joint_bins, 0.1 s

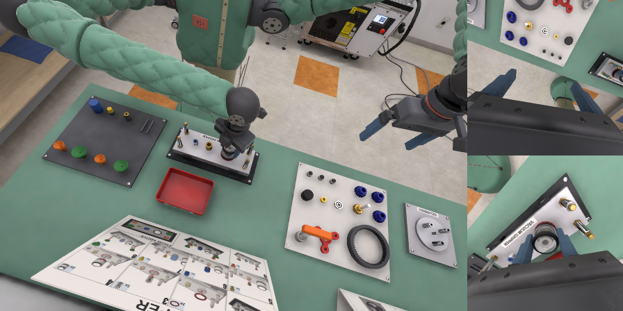R joints 110 13 -100 99 -72 82 118, 683 165 74, 0 0 -100, 57 82 0, 45. L joints -17 126 24 98 124 -89 20, 688 532 273, 0 0 -100, 0 -100 0, 110. Torso joints 480. Base. Camera 1011 139 678, -45 6 -89, -14 98 13

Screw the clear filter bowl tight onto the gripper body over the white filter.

128 128 128 128 128 128 128 77 128 128 128 128 128 128 128 255 128 128 128 128
